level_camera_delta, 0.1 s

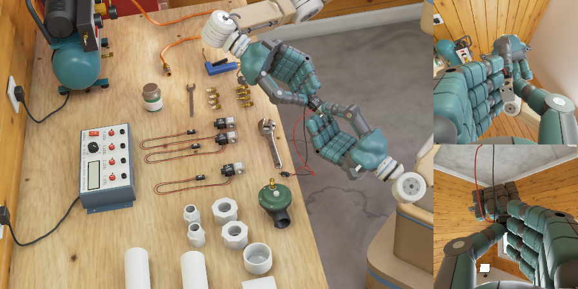R 86 1149 1370, 73 49 -47, 55 -3 83, 2, tips 0 -15 179, 43 13 183, 14 13 183, -14 13 183, -43 13 183. L 137 1189 1322, -69 -43 58, 48 -87 -7, 12, tips 0 24 179, 43 -14 183, 14 -14 183, -14 -14 183, -43 -14 183. Camera 2359, -8 69 72, 99 11 0

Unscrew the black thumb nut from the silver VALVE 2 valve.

R502499501465474530498t500502500i500500500m500500500r500500500l500500500 L499500500500500500488t500467485i500515494m500517492r500519491l500515494
